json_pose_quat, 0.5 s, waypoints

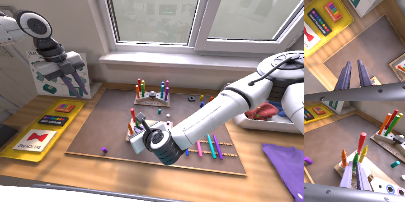R 379 96 77, 53 44 -72, 63 -77 0, 12. L 460 361 209, 0 0 -100, 87 -50 0, 21. Base. Camera 149 8 528, 68 6 -73, 9 -100 0
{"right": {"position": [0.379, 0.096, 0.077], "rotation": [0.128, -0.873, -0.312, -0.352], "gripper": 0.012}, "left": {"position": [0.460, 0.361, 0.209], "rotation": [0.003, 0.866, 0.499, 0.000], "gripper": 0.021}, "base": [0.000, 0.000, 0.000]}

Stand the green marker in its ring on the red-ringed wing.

{"right": {"position": [0.378, 0.096, 0.077], "gripper": 0.027}, "left": {"position": [0.460, 0.361, 0.210]}}
